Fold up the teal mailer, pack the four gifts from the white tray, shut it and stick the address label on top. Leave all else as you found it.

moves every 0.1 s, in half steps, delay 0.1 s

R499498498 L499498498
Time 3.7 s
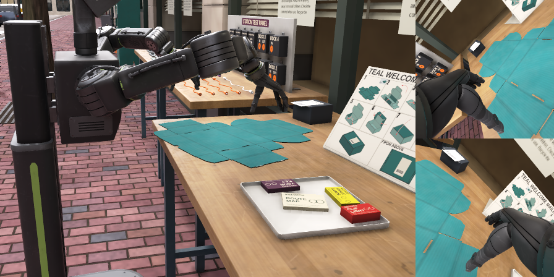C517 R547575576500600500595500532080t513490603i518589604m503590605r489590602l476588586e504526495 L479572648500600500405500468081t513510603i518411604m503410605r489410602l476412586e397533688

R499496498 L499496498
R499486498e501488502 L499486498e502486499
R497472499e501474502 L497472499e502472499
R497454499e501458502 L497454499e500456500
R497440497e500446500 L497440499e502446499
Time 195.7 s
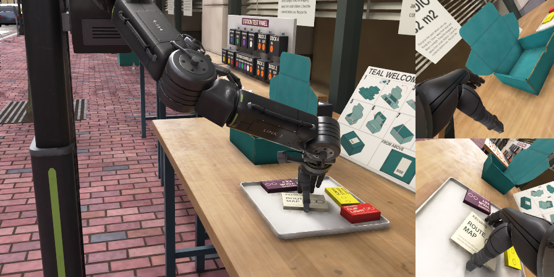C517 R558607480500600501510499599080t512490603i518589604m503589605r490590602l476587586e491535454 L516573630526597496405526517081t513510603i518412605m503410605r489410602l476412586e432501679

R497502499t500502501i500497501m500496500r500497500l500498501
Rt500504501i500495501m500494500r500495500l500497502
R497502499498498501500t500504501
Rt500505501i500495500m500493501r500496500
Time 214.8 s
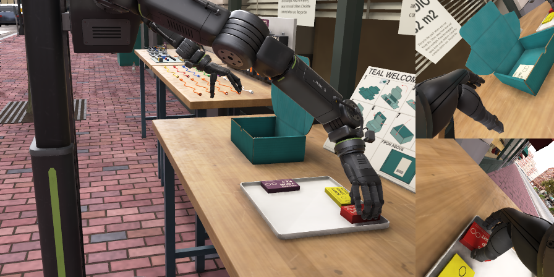C517 R586604464500600500529500404054t512506605i518573605m504573605r490574602l477573592e517517476 L516573630526597496405526517081t513510603i518412605m503410605r489410602l476412586e432501679

hold
hold
Rt500502500i500497500m500497500r500497500l500500499
Rt500504500i500495500m500495500r500495500l500497500
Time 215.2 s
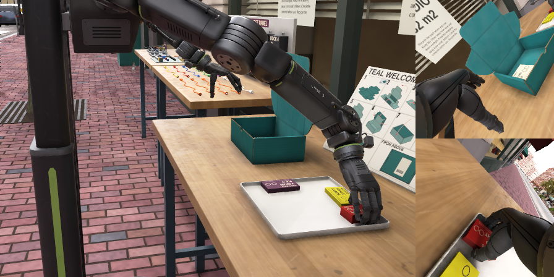C517 R586607464500600500529500404053t512506605i518573605m504573605r490573602l477573592e517520479 L516573630526597496405526517081t513510603i518412605m503410605r489410602l476412586e432501679

Ri500495500m500495500r500495500l500498499
Rt500504500i500495500m500495500r500495500l499500499
Rt500504500i500495500m500495500r500495500
Rt500504500i500495500m500495500r500495500l499498499
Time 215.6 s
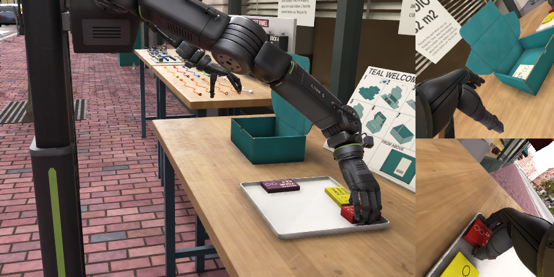C517 R586607464500600500529500404044t513510605i518567605m504567605r490567602l477570592e517520479 L516573630526597496405526517081t513510603i518412605m503410605r489410602l476412586e432501679

Rt500500499i500499500m499500500r500494500l500495500
Rt500506500i500499500l500493500
Rt500511499i500497500m500499500r500499500
Rt501513498i500494499m501497499r500498499
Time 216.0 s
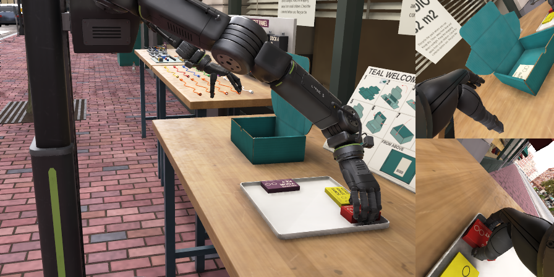C517 R586607464500600500529500404043t513510605i518565605m503566605r490563603l477564592e517520479 L516573630526597496405526517081t513510603i518412605m503410605r489410602l476412586e432501679

R497496499t500512498r500497499
R497490499t500513498i500491498m500495499l500497500
R497480499i500492499m500496500
R498464501e507468481
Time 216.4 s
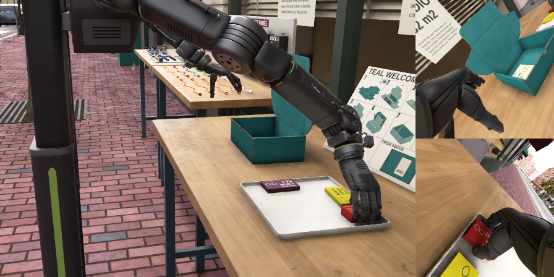C517 R586606464500600499529499404040t514511604i518564605m503564605r489563602l477562592e517519478 L516573630526597496405526517081t513510603i518412605m503410605r489410602l476412586e432501679

R498452501l501500500e507458473
R497440499e504450465
R496434500e503450463
R497438499
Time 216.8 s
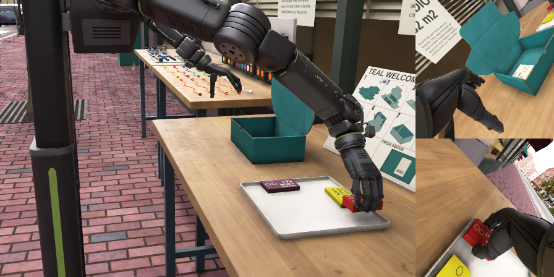C517 R587599464500600499529499404040t514511604i518564605m503564605r489563602l477562592e517514474 L516573630526597496405526517081t513510603i518412605m503410605r489410602l476412586e432501679

R497450499
hold
R498484501
hold
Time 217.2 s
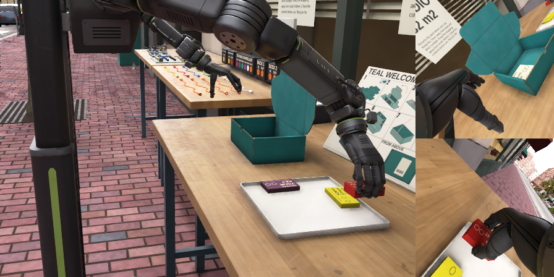C517 R587592464500600499529499404040t514511604i518564605m503564605r489563602l477562592e517507469 L516573630526597496405526517081t513510603i518412605m503410605r489410602l476412586e432501679

Rt498513498l499500500
hold
hold
hold
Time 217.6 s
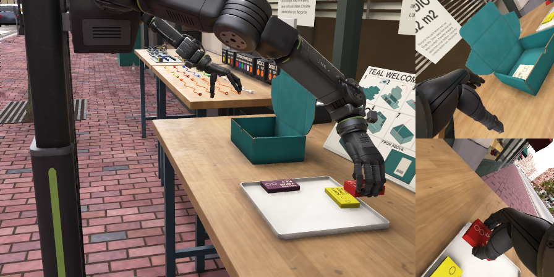C517 R587592464500600500529500404040t513511604i518564605m503564605r489563602l476563592e517507469 L516573630526597496405526517081t513510603i518412605m503410605r489410602l476412586e432501679

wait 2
R492496512500496500500
R485492529500490500500
R475488555500478500500
R464484580502468499500
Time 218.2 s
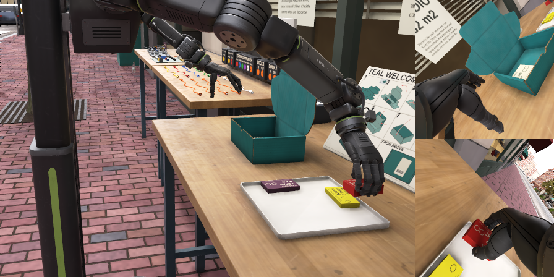C517 R586591465500600499531500405040t513511604i518564605m503564605r489563602l476563592e517506468 L516573630526597496405526517081t513510603i518412605m503410605r489410602l476412586e432501679

R454480602502460499500e499472483
R448476618502454499500t500514498l501499500e502468490
R446476628500450500500
R443476631501448502500
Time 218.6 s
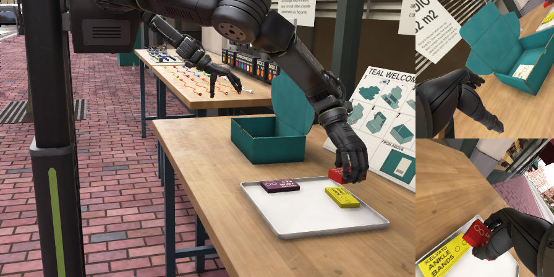C517 R580589479501600500548499412040t513511604i518564605m503564605r489563602l476563592e516502465 L516573630526597496405526517081t513510603i518412605m503410605r489410602l476412586e432501679

R443476631501446502500
R443476631501446502500e511486519
R444474633500446500500e514486526
R444476633500446500500e519488537
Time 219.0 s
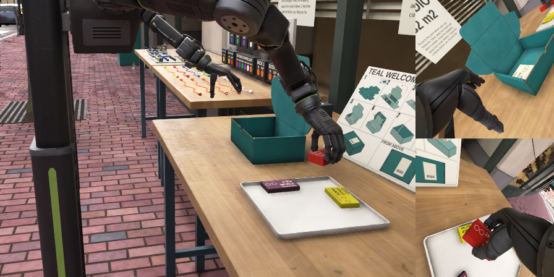C517 R572585499500600499571500429040t513511604i518564605m503564605r489563602l477562592e517499466 L516573630526597496405526517081t513510603i518412605m503410605r489410602l476412586e432501679

R444476633502448499500e521486541
R444476633503448501500e522488549
R445476635501448502500e523488555
R447480639501448502500e524492566
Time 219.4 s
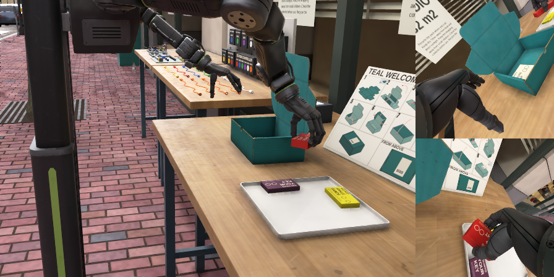C517 R564582520501600500588499452040t513511604i518564605m503564605r489563602l477562592e520497472 L516573630526597495405526517081t513510603i518412605m503410605r489410602l476412586e432501679

R448484642500450500500e524502581
R453488647500452500500e522504587
R456494650502456499500e519508595
R460496650503458501500e515508605
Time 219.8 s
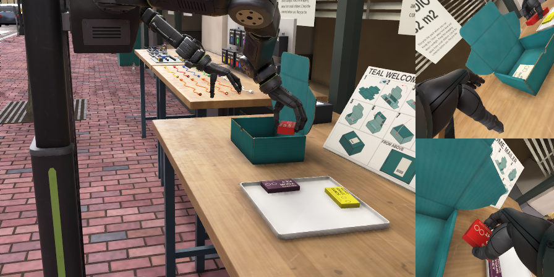C517 R556579542500600499597500477040t513511604i518564605m503564605r489563602l477562592e524496483 L516573630526597496405526517081t513510603i518412605m503410605r489410602l476412586e432501679

R464500648503460501500
R465500650501460502500
R465500650500460500500e497514614
R466502647502462499500e491514610
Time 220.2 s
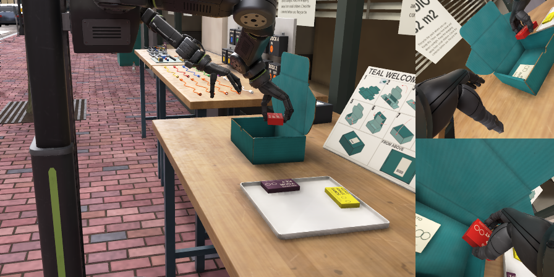C517 R551579566500600500600500500040t513511604i518564605m503564605r489563602l477562592e526498499 L516573630526597496405526517081t513510603i518412605m503410605r489410602l476412586e432501679

R468508633502464499500e485518603
R473518615502470499500e481526588
R481544583502478499500e478546567
R487572554502486499500e473572543
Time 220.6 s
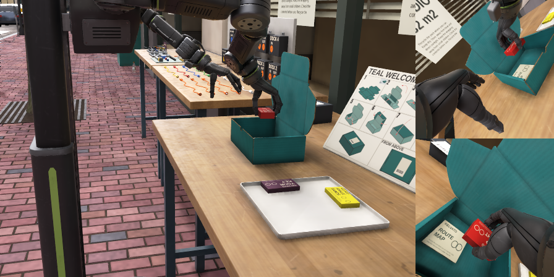C517 R547580588500600499598500519040t513511604i518564605m503564605r489563602l477562592e525500516 L516573630526597495405526517081t513510603i518412605m503410605r489410602l476412586e432501679

R492594526
R497602508
R499590498
R500572496
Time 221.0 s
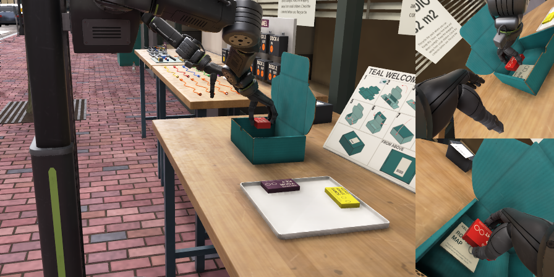C517 R545593595500600500597500525040t513511604i518564605m503564605r489563602l477562592e520512522 L516573630526597496405526517081t513510603i518412605m503410605r489410602l476412586e432501679

R499552494
R498538496t500510499i500495499m499498499r501499500l499500500
R498524496t500503500i500498500m500499500l499500500
Rt500499500i500501500m500501500r500501500l500501500
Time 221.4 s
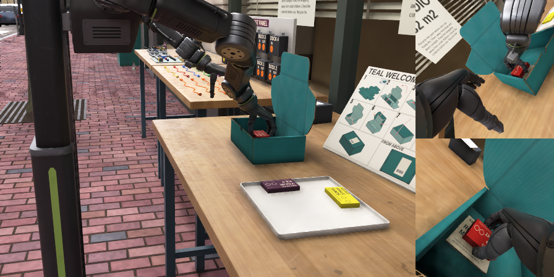C517 R545603595500600500597500525040t513511604i518564605m503564605r490563602l477562592e517519524 L516573630526597495405526517081t513510603i518412605m503410605r489410602l476412586e432501679

Rt500499500i500501500m501501500l501501500
Rt500499500i500502500m500502500r499502500l501503500
Rt500498500i500503500m500503500r500503500l500503500
Rt500495500i500506500m500507500r500507500l500508500
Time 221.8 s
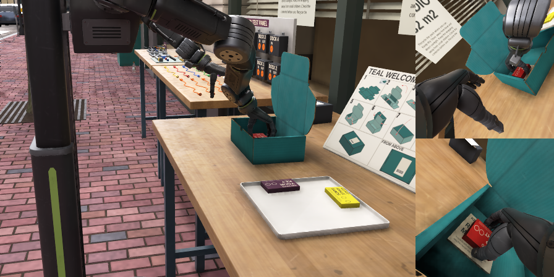C517 R545604595500600500597500525044t513509604i518566605m504565605r490564602l477564592e517520525 L516573630526597495405526517081t513510603i518412605m503410605r489410602l476412586e432501679

Rt500495500i500507500m500508500r500509500l500509500
Rt500497500
hold
R498496496l500502500
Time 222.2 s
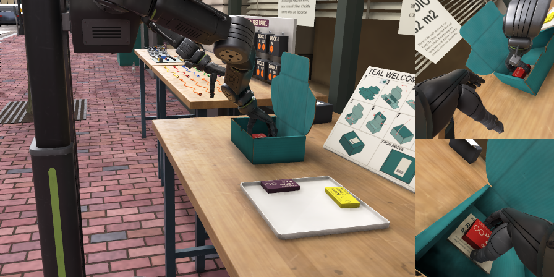C517 R545604595500600500597500525056t513504604i518573605m503573605r489573602l477574592e517520525 L516573630526597495405526517081t513510603i518412605m503410605r489410602l476412586e432501679

R498484496
R499468498t500501500
R499440498e519458489
R499414498e526442484
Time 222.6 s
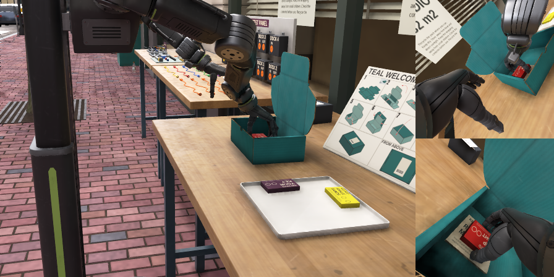C517 R545602595500600500597500525057t513504604i518573605m503574605r489574602l477574592e517519524 L516573630526597495405526517081t513510603i518412605m503410605r489410602l476412586e432501679

R498394495e529430478
R499390487t500497500i500503500m500503500r500503500l500504499e529430472
R498406468t500492500i500509500m500508500r500508500l499508497e527440453
R502430442t500487500i500513500m500513500r500513500l499512495e525450438
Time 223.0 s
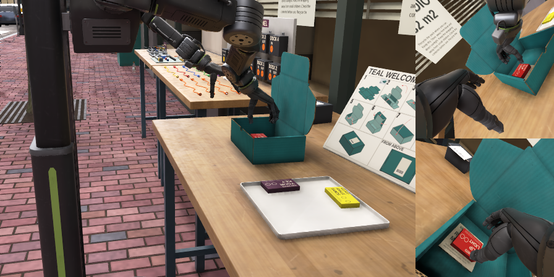C517 R545587594500600500597499525059t513504604i518575605m503576605r489576602l477576591e522509521 L516573630526597495405526517081t513510603i518412605m503410605r489410602l476412586e432501679

R502460409t500487499i500511499m500513500e522462413
R505480381i500507499r500507500l500506497e518468395
R504496360r500504500
R506502348l500502499
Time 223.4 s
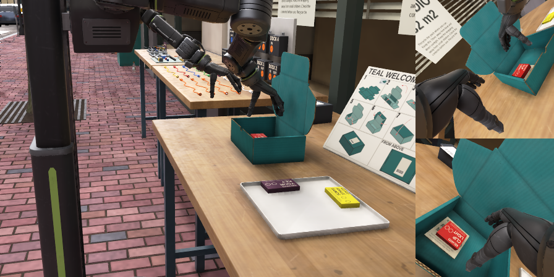C517 R546580581501600500597499525080t513490603i518589604m503589606r489588602l476587587e525502509 L516573630526597495405526517081t513510603i518412605m503410605r489410602l476412586e432501679

R504504344e492484361
R504504344e482484363
R504504344498502501500e473482367
R504506344e463478365
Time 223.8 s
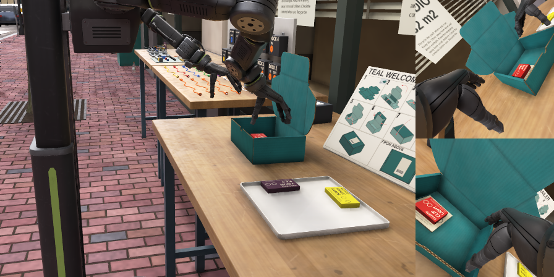C517 R547580557501600500597499525080t513489603i518588605m503590605r489590602l476588586e525500487 L516573630526597495405526517081t513510603i518412605m503410605r489410602l476412586e432501679

R504504344
R504504344501502502500e434494359
R504504344
R505504346
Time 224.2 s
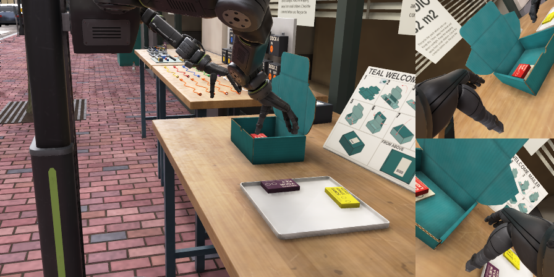C517 R548581534500600500597500525080t513489603i518588605m503590605r489590602l476588586e518497466 L516573630526597495405526517081t513510603i518412605m503410605r489410602l476412586e432501679

R504504355e410504389
R503504371
R502504398
R501502425
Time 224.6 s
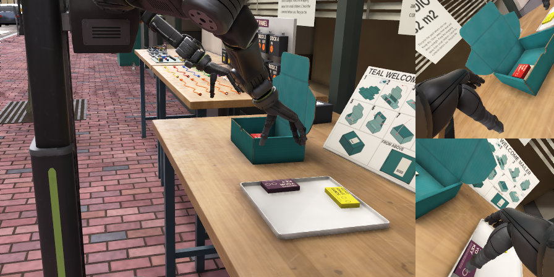C517 R548582512500600501597500524080t513489603i518588605m503590605r489590602l476588586e504497447 L516573630526597496405526517081t513510603i518412605m503410605r489410602l476412586e432501679

R500500456
hold
hold
hold
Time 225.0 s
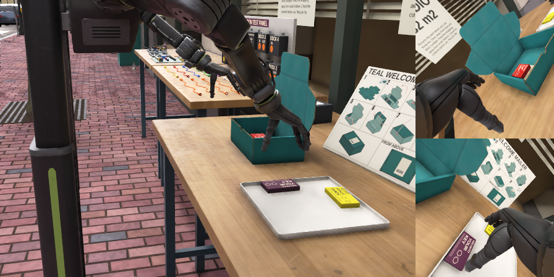C517 R549582504500600501597500524080t513489603i518588605m503590605r489590602l476588586e497497442 L516573630526597496405526517081t513510603i518412605m503410605r489410602l476412586e432501679

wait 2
Rt500498499i500504498m500501499
Rt500492497i500511495m500506497r500503498l500501499
Rt500486492i500515492m500511493r500508495l499506496
Rt499483488i500518488m500517488r500516489l499510493
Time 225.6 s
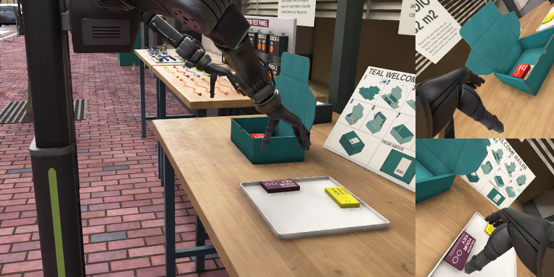C517 R549582504500600500597500524080t513485601i518593603m503593604r489591601l477588586e497497441 L516573630526597496405526517081t513510603i518412605m503410605r489410602l476412586e432501679

Rt499487489i500515488m500512491r500517488l498515486
Rm500510492
Rr500507495
Rt501499498
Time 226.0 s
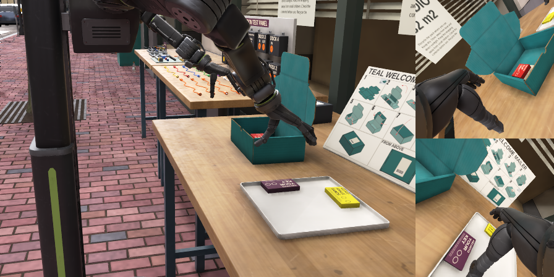C517 R549582504500600500597500524080t512469590i518609591m503609592r489609589l475601575e497497441 L516573630526597496405526517081t513510603i518412605m503410605r489410602l476412586e432501679

hold
Rl499503496
hold
hold
Rl499503496
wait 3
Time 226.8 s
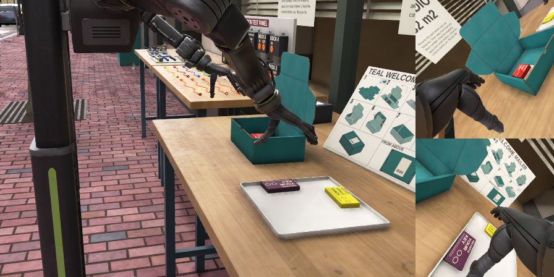C517 R549582504500600500597500524080t513469588i518610590m503611591r489611588l475604572e497497442 L516573630526597496405526517081t513510603i518412605m503410605r489410602l476412586e432501679

hold
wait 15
R497510499t500501502i500498501m500499501r500498501l501498502
R497524499t500506507i500493506m500493506r500492506l502494507
R497548497t500511509i500488509m500488509r500487509l502495505
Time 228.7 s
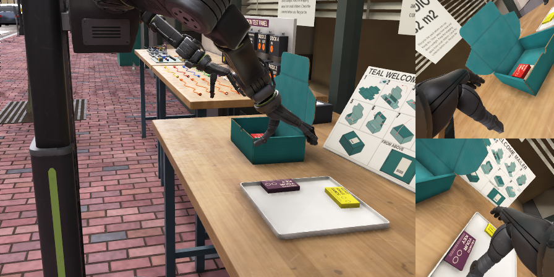C517 R549583504500600500597500524080t513469589i518609590m503610591r489610589l475603573e497497442 L516573630526597496405526517081t513510603i518412605m503410605r489410602l476412586e432501679

R497570497t500511508i500489509m500488509r500489508l501495505
R496586495i500494504m500495504r500495504l500496504
R497594497t500502502m500500499r500498502e526544534
R495586498t500498498i500496501m500498500
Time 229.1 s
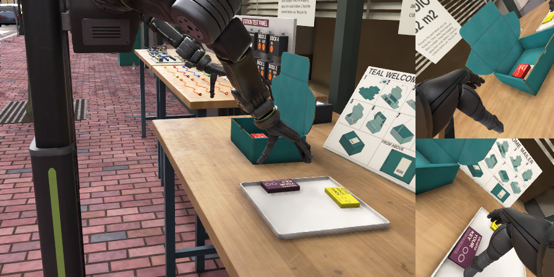C517 R548594504500600500597500524080t513481599i518598599m503599600r489599597l476596580e500501444 L516573630526597496405526517081t513510603i518412605m503410605r489410602l476412586e432501679

R495572498499498498500t500496497i500499500m500498501
R496554500t500501501i500499501
R497540499t500502501i500501500m500501499
R497524499t500507503i500498501m500500499
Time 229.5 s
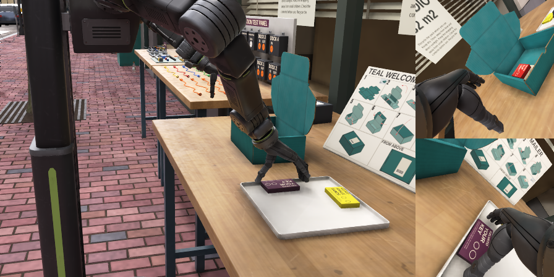C517 R548605504500600500597500525080t513479598i518597600m503597601r489598598l476595581e502508448 L516573630526597496405526517081t513510603i518412605m503410605r489410602l476412586e432501679

Rt500502501i499500500m500500501
Rt500501501i500498501m500499501
Rt500498499i500499501m500500501r500497502l500493505
Rt500504502i500496503m500495503r500494503l500491506
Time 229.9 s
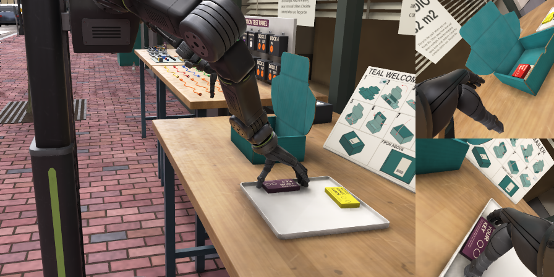C517 R548607504500600500597500525080t513483600i517595600m503597601r489598598l476595581e503510450 L516573630526597496405526517081t513510603i518412605m503410605r489410602l476412586e432501679

Ri500496503r500494503
Ri500493503m500495503r500494503
Rt500502501i500492503m500495502r500495502
Rt500504502m500495502r500495501
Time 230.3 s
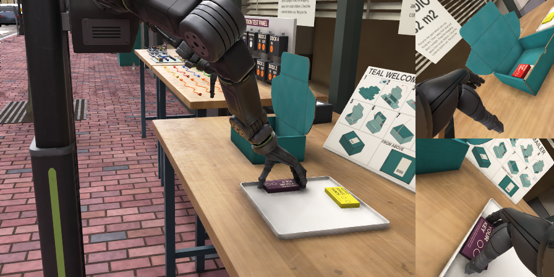C517 R548607504500600500597500525080t513486602i517589604m503593604r489591602l476586587e503510450 L516573630526597496405526517081t513510603i518412605m503410605r489410602l476412586e432501679

Ri500498501m500494501r500495500l500504498
Rt500504502i500494500r500496500
Rt500499500i501500500m500495501r500496500
Ri500501500m500496501r500495500
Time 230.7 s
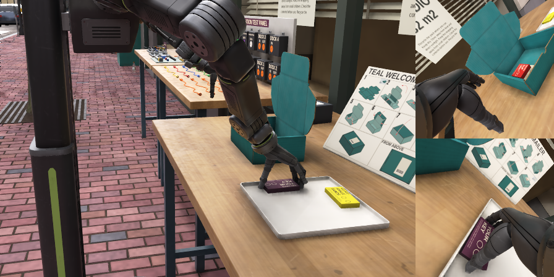C517 R548607504501600500597499525080t513488603i517585605m503589605r489585602l476590585e503510449 L516573630526597496405526517081t513510603i518412605m503410605r489410602l476412586e432501679

Rm500494501
Rt500501500r500501500
hold
Rm500494500
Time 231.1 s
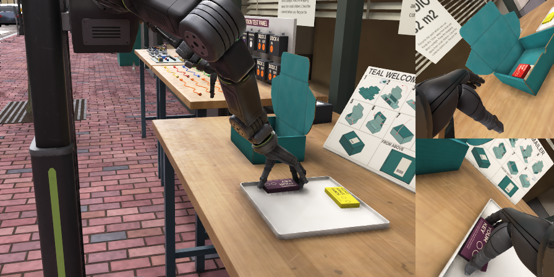C517 R548607504501600500597499525080t513486602i517587605m503587605r489584602l476590584e503510449 L516573630526597496405526517081t513510603i518412605m503410605r489410602l476412586e432501679

hold
Rm500494500
Rt500507503m500499501l500498501
Rt500512504i500497501m500498501r500499500
Rt500516505i500495502m500496501
Rt500515504i500493502m500494501r500498500l500501499
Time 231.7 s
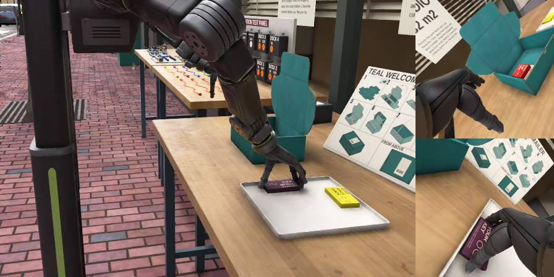C517 R548607504501600500597499525080t513488603i517587605m503585605r489585602l476588585e503510449 L516573630526597496405526517081t513510603i518412605m503410605r489410602l476412586e432501679

R500500500r500497501l500502499
R500494500t500513503
R497484499m500494500
R497468499r500498500l500499501
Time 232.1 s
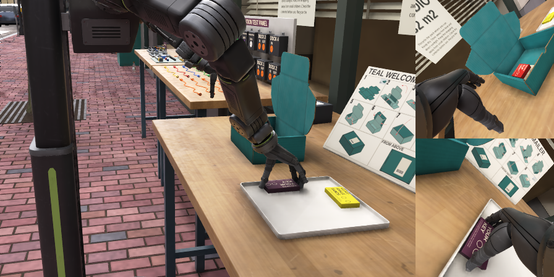C517 R548607504500600500597500525080t513490603i517586605m503584605r489584603l476590584e503509449 L516573630526597496405526517081t513510603i518412605m503410605r489410602l476412586e432501679

R497454499
R497442499
R498434501t499513503l500498501
R498440501
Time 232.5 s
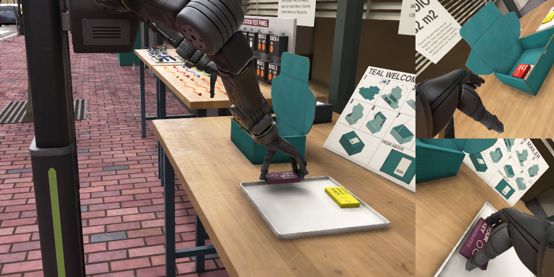C517 R548600504500600500597500525080t513490603i517586605m503584605r489584602l476589585e501506447 L516573630526597496405526517081t513510603i518412605m503410605r489410602l476412586e432501679

R498452501
R497470499r501498500l500502499
Re502488499
hold
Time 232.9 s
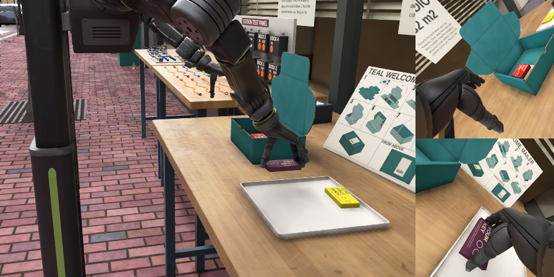C517 R548593504500600500597500525080t513490603i517585605m503584605r489584602l476589585e499502444 L516573630526597496405526517081t513510603i518412605m503410605r489410602l476412586e432501679

Rt499513503r500497501l500499501
hold
hold
hold
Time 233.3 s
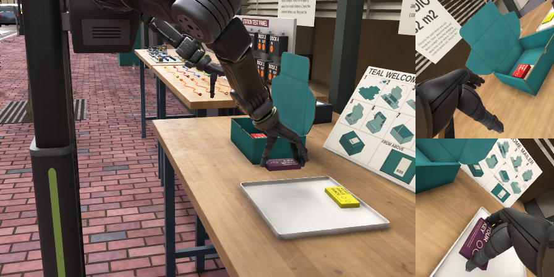C517 R548592504500600500597500525080t513490603i518585605m503583605r489584603l476588585e500501444 L516573630526597496405526517081t513510603i518412605m503410605r489410602l476412586e432501679

Rr500499500
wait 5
R501492513
R506486528t499512503r500498500
R513476558
R518466582
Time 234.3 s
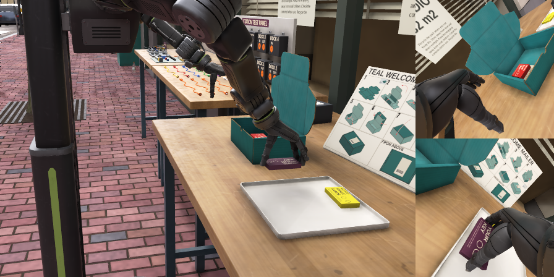C517 R548592505500600500597500525080t512490603i518585606m503583605r489584602l476588586e500501445 L516573630526597496405526517081t513510603i518412605m503410605r489410602l476412586e432501679

R523456608
R527450626e571488584
R524450639
R521452647t500512503r500497501
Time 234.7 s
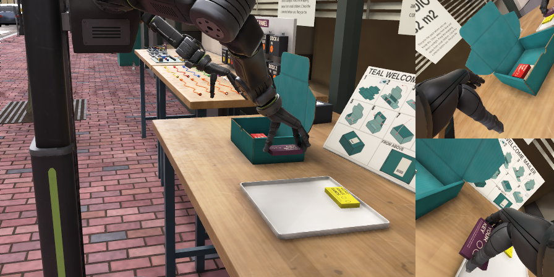C517 R552586519500600500597500525080t512489603i518585606m503583605r489584602l476588586e508501453 L516573630526597496405526517081t513510603i518412605m503410605r489410602l476412586e432501679

R510462652500498500500
R500472654e558506627
R488484653e549510632
R482494649e538516632
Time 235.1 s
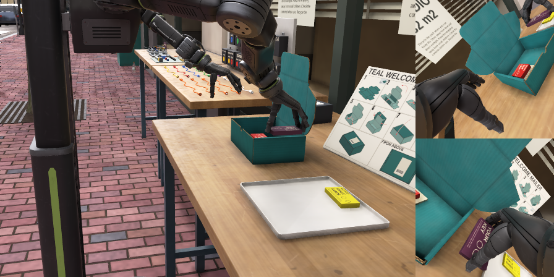C517 R555580542500600500597500525080t513489603i517585606m503583605r489583603l476588586e519500470 L516573630526597496405526517081t513510603i518412605m503410605r489410602l476412586e432501679

R480512630e525528623
R481530608e514534608
R486560575
R489586544
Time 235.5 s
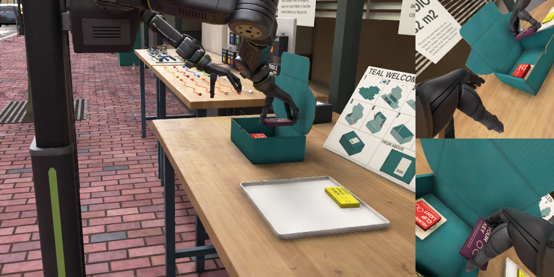C517 R553581564500600499597500525080t513489603i517585606m503583605r489583603l476588586e524503490 L516573630526597496405526517081t513510603i518412605m503410605r489410602l476412586e432501679

R494604520
R495608504e481568535
R498594496e481558526
R498574496e484542518
